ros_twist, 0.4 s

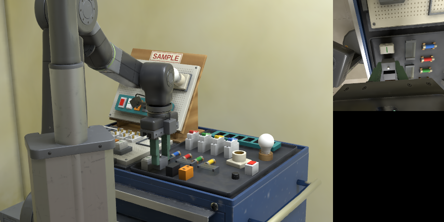R 301 -320 43, 0 0 -100, 54 -84 0, 35. Base. Camera -986 140 547, 90 -34 -26, -36 -93 -2

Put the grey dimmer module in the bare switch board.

twist: {linear: {x: 0.090, y: 0.048, z: 0.138}, angular: {x: 0.00, y: 0.00, z: 0.00}}
gripper: {position: 0.025}
cmd_vel: {linear: {x: 0.000, y: 0.000}, angular: {z: 0.000}}
